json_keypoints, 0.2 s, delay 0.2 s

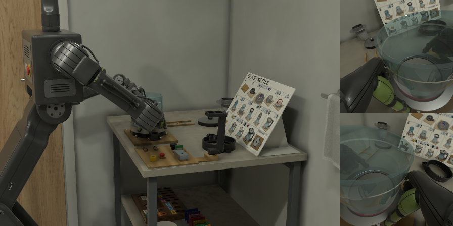R 455 110 48, 6 41 -91, 99 -14 0, 71, tips 11 -13 122, 17 102 125, 6 44 75, -10 40 66, -21 39 59. L 469 234 47, -7 -38 -92, -99 16 1, 75, tips 15 14 122, 16 -107 123, 6 -44 74, -10 -40 66, -21 -39 59. Base. Camera -295 -1799 623, 39 89 -24, 92 -40 0
{"right": {"points": [448.1, 61.7, 157.2, 409.8, 116.7, 47.7, 500.1, 104.2, 47.8], "thumb": [10.7, -13.4, 122.2], "index": [17.0, 102.0, 124.8], "middle": [6.1, 43.6, 74.6], "ring": [-9.8, 39.8, 66.0], "little": [-21.1, 38.9, 59.5]}, "left": {"points": [476.7, 280.0, 157.3, 421.8, 241.7, 47.1, 515.4, 226.9, 46.3], "thumb": [14.9, 14.5, 121.9], "index": [15.7, -106.8, 123.1], "middle": [6.3, -43.8, 74.2], "ring": [-9.8, -40.1, 66.1], "little": [-21.3, -39.1, 59.3]}, "base": [0.0, 0.0, 0.000]}

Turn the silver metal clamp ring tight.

{"right": {"points": [441.4, 68.6, 158.3, 412.2, 125.1, 49.7, 487.3, 112.3, 49.5], "thumb": [29.2, -7.9, 124.3], "index": [18.1, 91.1, 127.8], "middle": [6.1, 43.6, 74.7], "ring": [-9.9, 39.9, 65.8], "little": [-21.1, 38.8, 60.0]}, "left": {"points": [478.7, 275.6, 158.0, 430.2, 237.4, 47.7, 507.9, 222.4, 47.1], "thumb": [18.5, 8.5, 122.9], "index": [18.7, -91.6, 127.7], "ring": [-9.8, -39.6, 65.9], "little": [-20.8, -38.8, 58.7]}, "base": [-0.1, 0.0, 0.000]}
